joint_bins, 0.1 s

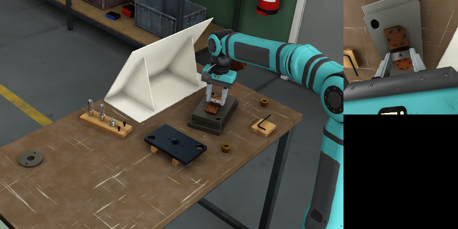R joints 28 1 106 0 73 52, 587 -275 888, 0 0 -100, 98 18 0, 43. Camera -39 1036 1831, 43 -70 -58, -83 -56 6

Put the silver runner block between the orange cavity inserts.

128 128 129 128 127 128 78
